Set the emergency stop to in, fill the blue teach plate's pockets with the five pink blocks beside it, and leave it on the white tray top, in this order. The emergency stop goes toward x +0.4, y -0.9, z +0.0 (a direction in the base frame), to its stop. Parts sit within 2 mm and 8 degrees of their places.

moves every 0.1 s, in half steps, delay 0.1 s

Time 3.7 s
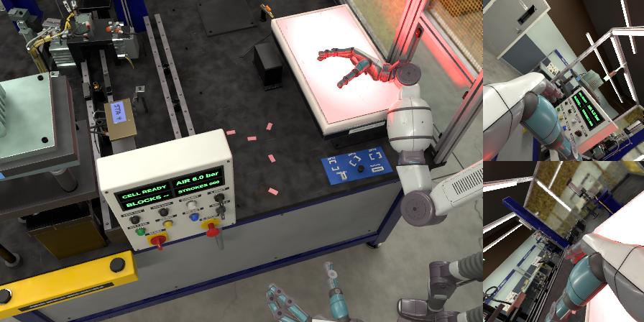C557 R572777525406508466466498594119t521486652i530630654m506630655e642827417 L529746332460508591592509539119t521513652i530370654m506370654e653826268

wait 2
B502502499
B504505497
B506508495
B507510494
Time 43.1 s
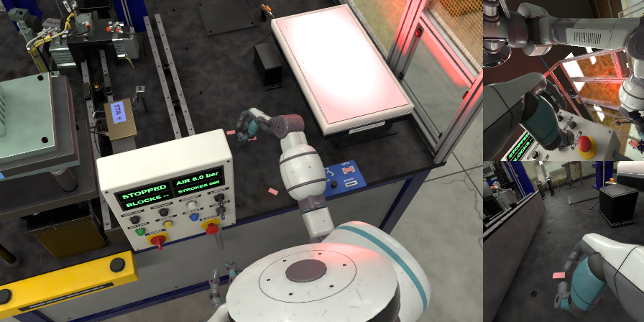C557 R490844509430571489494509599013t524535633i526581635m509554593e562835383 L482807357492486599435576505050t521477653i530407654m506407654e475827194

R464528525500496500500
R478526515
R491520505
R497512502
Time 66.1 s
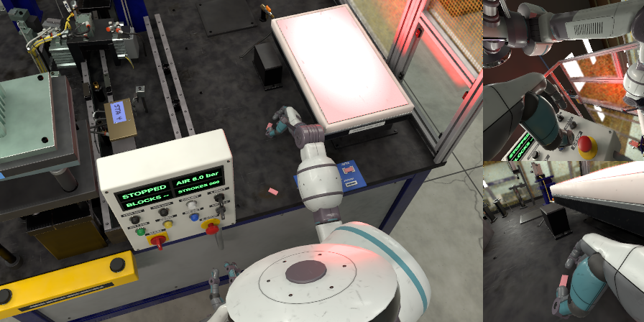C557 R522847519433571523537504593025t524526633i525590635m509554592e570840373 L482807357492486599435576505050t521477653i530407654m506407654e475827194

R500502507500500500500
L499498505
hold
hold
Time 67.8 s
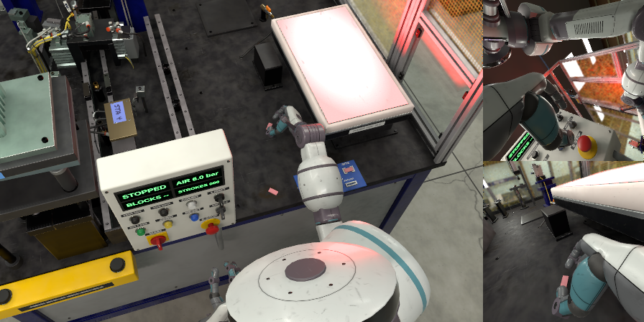C557 R523844518433571523537504593025t524526633i525590635m509554592e571840372 L482807358492486599435576505050t521477653i530407654m506407654e475827194

R501498486
hold
hold
hold
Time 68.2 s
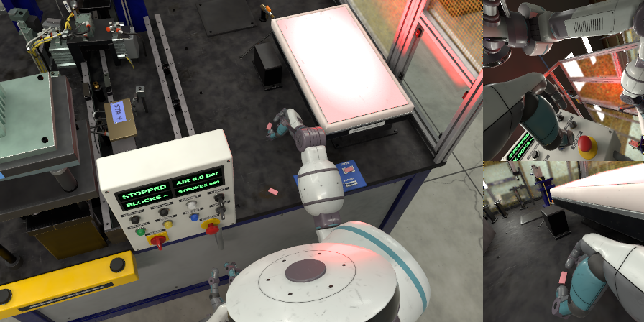C557 R523843514434571524538504593025t524526633i525590635m509554592e570841369 L482807358492486599435576505050t521477653i530407654m506407654e475827194

hold
R500506507
R497516518
R494526529498500501500
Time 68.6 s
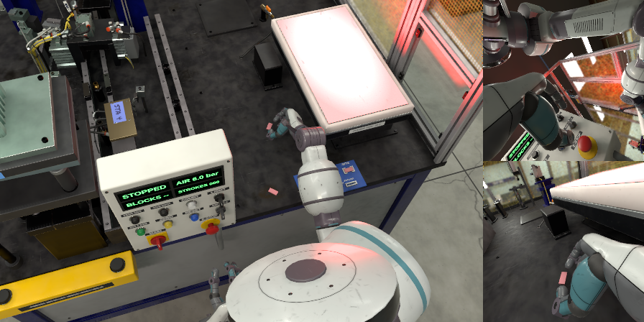C557 R523844515434571524537504593025t524526633i525590635m509554592e570841369 L482807358492486599435576505050t521477653i530407654m506407654e475827194

R491532533
R493530527
R496536514
R496534509 L501504509
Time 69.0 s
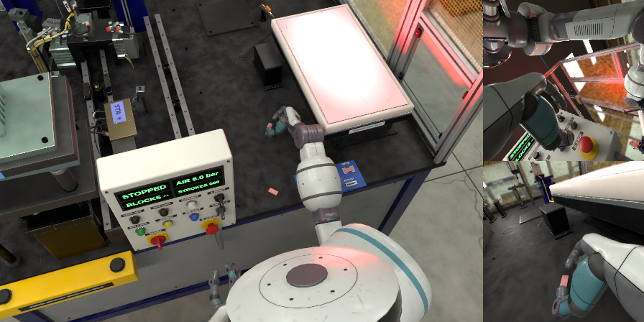C557 R522847520433570524537504593025t524526633i525590635m509554592e569839374 L482806356492486599435576506050t521477653i530407654m506407654e475827194

R496532509
R495530507
R500512512498500501500 L499504514
hold
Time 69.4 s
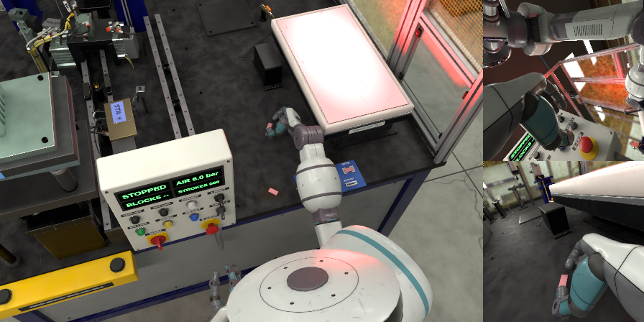C557 R522849521433570525538503593025t524526633i525590635m509554592e569839374 L482807356492486599435576506050t521477653i530407654m506407654e475827194

hold
L499498514
hold
R501508509498500501500
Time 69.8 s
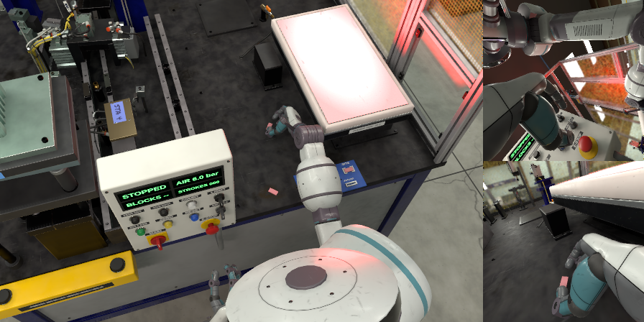C557 R522848521433570525538503593025t524526633i525590635m509554592e569839374 L482807356492486599435576506050t521477653i530407654m506407654e475827194

R500502507
R499498505
R499498503
R499498503
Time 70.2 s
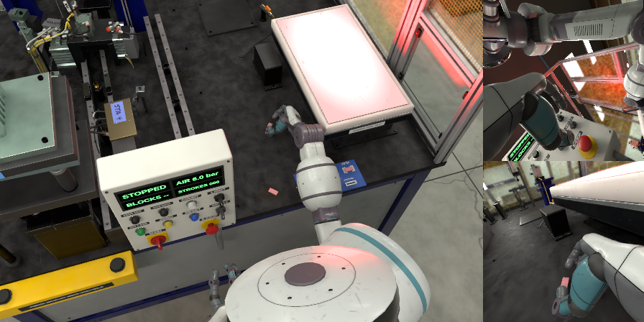C557 R522846521433570525538503593025t524526633i525590635m509554592e569840374 L482807357492486599435576505050t521477653i530407654m506407654e475827194

hold
hold
hold
R501500497
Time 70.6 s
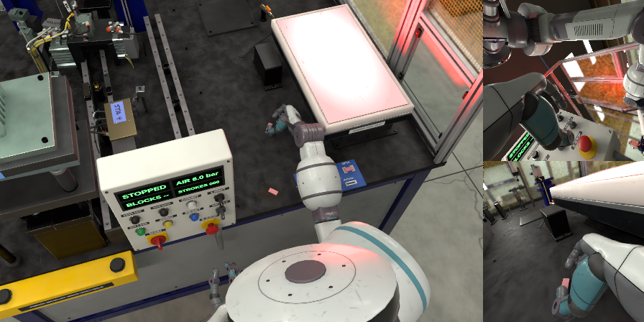C557 R522846521433570525538503593025t524526633i525590635m509554592e569839374 L482807357492486599435576505050t521477653i530407654m506407654e475827194

R502498487
R505494476499500498500
R505494469497500499500
R505492472497500499500
